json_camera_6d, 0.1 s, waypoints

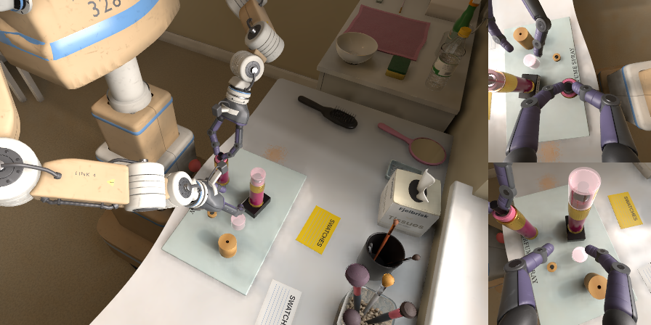R -34 90 849, 45 16 88, 66 60 -44, 50, tips 0 -34 146, 0 33 147. L -63 -27 911, -30 89 36, -82 -43 37, 9, tips 0 11 144, 0 -14 146. Base. Camera 839, 1 -61 -79
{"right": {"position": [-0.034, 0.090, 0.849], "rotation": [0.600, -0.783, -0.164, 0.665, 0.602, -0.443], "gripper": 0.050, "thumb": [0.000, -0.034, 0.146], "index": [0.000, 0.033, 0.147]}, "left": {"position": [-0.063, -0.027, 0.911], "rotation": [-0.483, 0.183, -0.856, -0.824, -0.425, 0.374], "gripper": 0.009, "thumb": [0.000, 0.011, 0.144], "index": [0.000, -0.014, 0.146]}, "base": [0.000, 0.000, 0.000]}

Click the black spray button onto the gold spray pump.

{"right": {"position": [-0.019, 0.128, 0.867], "rotation": [0.598, -0.786, -0.159, 0.667, 0.598, -0.444], "gripper": 0.050, "thumb": [0.000, -0.033, 0.146], "index": [0.000, 0.033, 0.146]}, "left": {"position": [-0.063, -0.027, 0.911], "rotation": [-0.480, 0.180, -0.859, -0.825, -0.427, 0.371], "gripper": 0.020, "thumb": [0.000, 0.020, 0.145], "index": [0.000, -0.021, 0.146]}, "base": [0.001, 0.000, 0.000]}
